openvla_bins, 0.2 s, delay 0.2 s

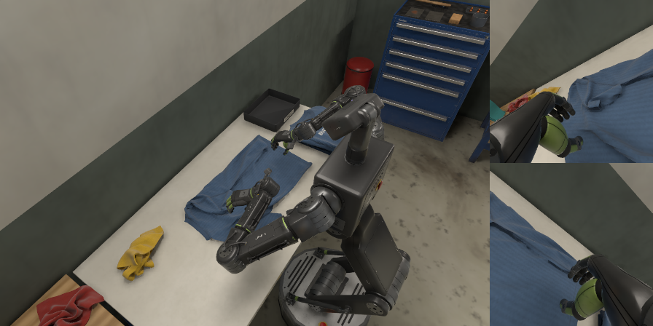R 172 -63 1661, -4 62 78, -80 -49 34, 41, tips 14 19 124, 21 75 125, 4 75 126, -12 76 122, -28 78 109. L -22 188 1439, -8 66 75, 97 22 -9, 41, tips 15 -18 124, 21 -75 125, 4 -75 125, -13 -75 122, -28 -77 110. Base. Camera 1294, -6 -68 -73

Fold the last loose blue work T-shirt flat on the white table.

132 127 128 128 127 129 110 128 128 128 128 128 128 128 128 128 128 128 128 128 128 128 132 126 127 128 127 129 111 128 128 128 128 128 128 128 128 128 128 128 128 128 128 128 100 107 128
